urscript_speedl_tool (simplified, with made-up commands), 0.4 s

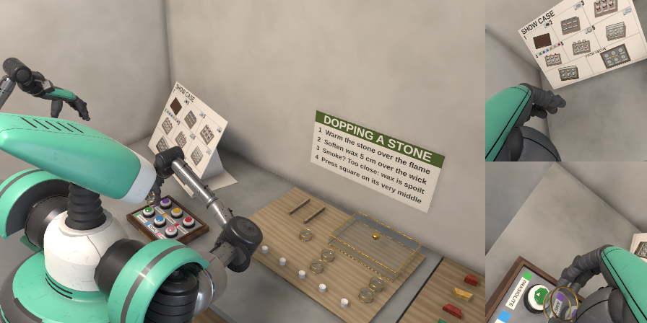R -274 840 1106, 1 100 -1, -67 1 75, 32, tips 15 23 124, 24 70 125, 5 70 125, -10 43 55, -22 42 51. L -511 607 1165, 0 100 0, -59 0 -81, 96, tips 15 12 123, 21 -106 124, 4 -106 125, -13 -107 122, -28 -104 102. Base. Camera 932, 1 53 85, 100 -1 0

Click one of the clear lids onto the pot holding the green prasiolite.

right: speedl(in_tool([0.026, 0.031, 0.035, -0.01, 0.00, -0.02]), a=5)
right: rq_move(209)
right: set_thumb([0.000, 0.000, 0.000])
right: set_index([0.000, 0.000, 0.000])
right: set_middle([0.000, 0.000, 0.000])
right: set_ring([0.000, 0.000, 0.000])
right: set_little([0.000, 0.000, 0.000])
left: speedl(in_tool([0.000, 0.000, 0.000, 0.00, 0.00, 0.00]), a=5)
left: rq_move(0)
left: set_thumb([0.000, 0.000, 0.000])
left: set_index([0.000, 0.000, 0.000])
left: set_middle([0.000, 0.000, 0.000])
left: set_ring([0.000, 0.000, 0.000])
left: set_little([0.000, 0.000, 0.000])
set_base([0.000, 0.000, 0.000])
